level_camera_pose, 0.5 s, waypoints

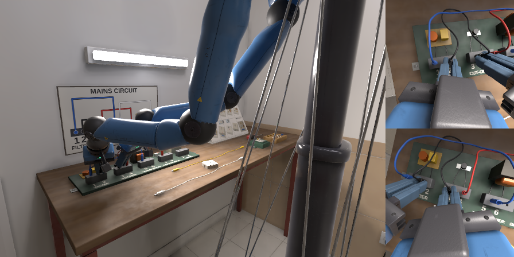R -285 321 790, -52 83 18, 36 2 93, 9. L -344 326 733, -24 83 51, 90 -1 43, 9. Base. Camera 384, 0 22 98, 100 -1 0
R429580447448583518536502593009 L414581433476583551590499543009 B500500500

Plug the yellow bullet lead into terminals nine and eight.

R429580447448583519536502593028 L414581433476582551590500543028
